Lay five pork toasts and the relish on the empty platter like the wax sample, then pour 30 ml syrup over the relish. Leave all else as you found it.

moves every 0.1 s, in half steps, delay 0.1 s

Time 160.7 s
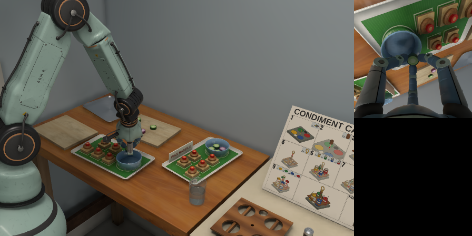C528 R462699560494593537486463592022t500480646i517510647m486508646e429565516

hold
R500516502
R500532504
R502532502
R500526500
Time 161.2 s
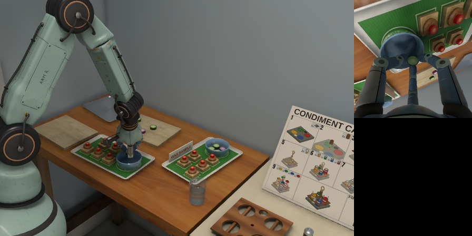C528 R462704560494593537486463592022t500480646i517510647m486508646e432567518

R500514500
R500504500
hold
Ri489491494
R500500500t500507497i492493496m507497496
Rt500502499i497498499m503499499
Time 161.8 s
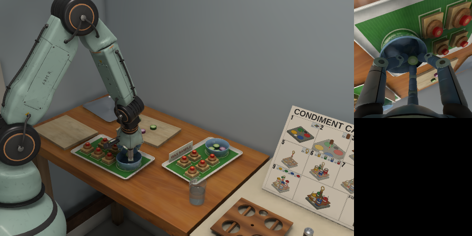C528 R462706560494593537486463592022t500479646i517510647m486508646e434569520

Rt500499500i501501500m499501500
Rt500497500i502502500m497501500
Rt500496500i503502500m497502500
hold
Rt500499500i502501500m498501500
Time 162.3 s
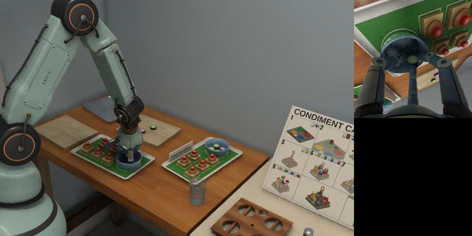C528 R462706560494593537486463592028t500475646i520512647m484509646e435569520

Rt500501500
R500498500
R502486496m498501501
R501472494m497502501
R501458512498498498500
R500452540494494499500
